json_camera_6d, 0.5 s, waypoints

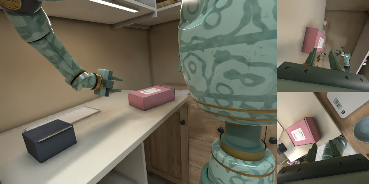R 274 -131 899, -31 94 11, 84 21 50, 40. L -93 -33 694, 60 7 80, 18 -98 -5, 40. Base. Camera 1145, -10 -96 -25
{"right": {"position": [0.274, -0.131, 0.899], "rotation": [-0.446, -0.248, 0.860, 0.840, 0.215, 0.498], "gripper": 0.040}, "left": {"position": [-0.093, -0.033, 0.694], "rotation": [-0.782, -0.171, 0.599, 0.178, -0.983, -0.048], "gripper": 0.040}, "base": [0.000, 0.000, 0.000]}

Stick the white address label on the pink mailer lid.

{"right": {"position": [0.274, -0.132, 0.901], "rotation": [-0.438, -0.253, 0.863, 0.841, 0.223, 0.493], "gripper": 0.040}, "left": {"position": [-0.094, -0.032, 0.694], "rotation": [-0.783, -0.170, 0.599, 0.177, -0.983, -0.049], "gripper": 0.040}, "base": [0.000, 0.000, 0.000]}
